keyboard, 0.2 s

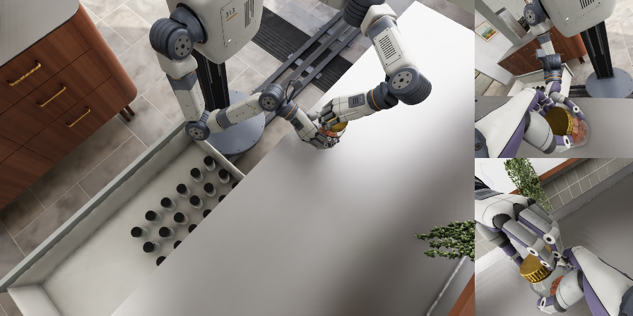R 276 799 390, 91 41 11, 12 -1 -99, 76, tips 18 2 125, 21 93 125, 4 93 125, -12 92 122, -28 90 109. L 274 733 393, -1 100 0, 100 1 -9, 63, tips 26 -6 124, 18 -85 126, 2 -84 125, -12 -78 122, -28 -80 109. Camera 1750, -4 94 34, 100 4 0

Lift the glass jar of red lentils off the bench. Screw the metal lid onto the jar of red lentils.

R> z20 thumb -2 -11 -1 index 0 10 -1 middle 0 11 0 ring 0 9 0 little 0 8 -4 L> r2 z32 thumb -7 19 -2 index 1 -17 -1 middle 1 -20 0 ring 0 -21 0 little 0 -15 -4
